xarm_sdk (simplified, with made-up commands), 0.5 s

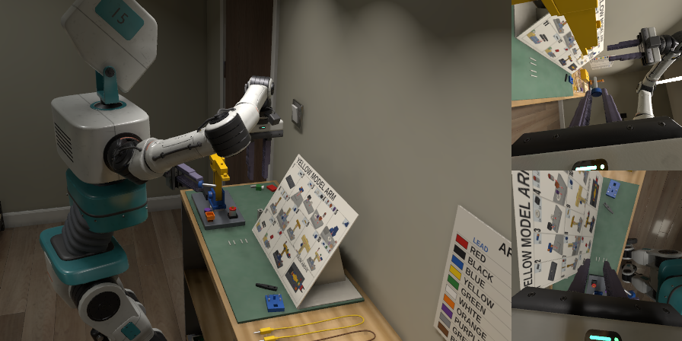R 400 -290 1073, 0 0 -100, -97 26 0, 32. L 288 -129 1003, 9 -100 0, 0 0 100, 25. Base. Camera -394 -1454 1706, 51 76 -40, 83 -55 3
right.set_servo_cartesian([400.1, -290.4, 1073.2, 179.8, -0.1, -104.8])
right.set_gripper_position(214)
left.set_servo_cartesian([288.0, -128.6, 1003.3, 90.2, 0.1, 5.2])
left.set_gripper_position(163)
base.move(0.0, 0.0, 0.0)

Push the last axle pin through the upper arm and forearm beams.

right.set_servo_cartesian([401.1, -288.5, 1073.1, 179.8, -0.1, -104.8])
left.set_servo_cartesian([288.5, -126.9, 1003.3, 90.1, 0.1, 5.2])
left.set_gripper_position(90)
base.move(0.0, 0.0, 13.0)
